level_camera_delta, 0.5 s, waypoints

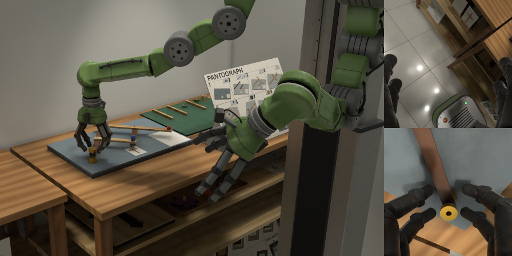R -314 739 1634, 0 100 1, 97 0 -24, 34, tips 19 -25 147, 18 25 147, -18 25 147, -18 -25 146. L 40 497 1003, -65 73 21, -4 -31 95, 126, tips 18 74 147, 18 -74 147, -18 -74 147, -18 74 147. Base. Camera 809, 1 38 93, 100 -2 0

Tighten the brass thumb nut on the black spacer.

R496496484499500500490t500505500i500495500m500495500r500504500 L500500500 B500500500
